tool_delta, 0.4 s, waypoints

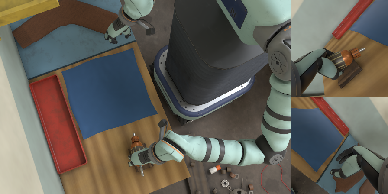R -80 1102 435, 11 99 4, -94 12 -33, 28, tips 13 19 104, 17 60 106, 3 59 105. L -15 1148 46, 0 100 0, 93 0 36, 0, tips 13 -36 99, 19 -49 101, 4 -48 101. Base. Camera 1174, 0 98 21, 100 0 0

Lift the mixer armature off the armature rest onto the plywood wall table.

R501500501500500499501t500500500i500500500m500501500 L500500498500500499510t500507504i498496503m500493504 B500500500
